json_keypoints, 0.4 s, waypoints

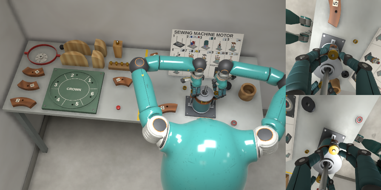R 417 -71 179, 0 0 -100, -90 -43 0, 27, tips 0 -22 145, 12 22 146, -12 22 147. L 414 57 178, 0 0 -100, 97 26 0, 28, tips 0 23 146, 12 -22 147, -12 -22 147. Base. Camera -562 209 1668, 52 7 -85, 12 -99 -1
{"right": {"points": [416.2, -70.9, 299.0, 437.7, -61.3, 179.0, 395.6, -81.3, 178.9], "thumb": [0.0, -22.2, 145.2], "index": [11.5, 21.5, 146.4], "middle": [-11.5, 21.7, 146.8]}, "left": {"points": [414.0, 57.4, 297.8, 437.6, 63.6, 177.9, 391.0, 51.1, 177.8], "thumb": [0.0, 23.2, 145.5], "index": [11.5, -22.1, 146.6], "middle": [-11.5, -22.0, 147.0]}, "base": [0.0, 0.0, 0.000]}

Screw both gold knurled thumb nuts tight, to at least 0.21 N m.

{"right": {"points": [415.3, -70.4, 299.2, 421.4, -58.1, 179.2, 410.3, -82.4, 179.1], "thumb": [0.0, -21.2, 145.4], "index": [11.5, 14.2, 146.5], "middle": [-11.5, 19.2, 146.0]}, "left": {"points": [413.2, 58.0, 297.9, 421.1, 68.9, 178.0, 406.1, 47.5, 177.9], "thumb": [0.0, 20.7, 144.6], "index": [11.5, -14.5, 146.6], "middle": [-11.5, -18.2, 146.2]}, "base": [-0.1, 0.0, 0.000]}
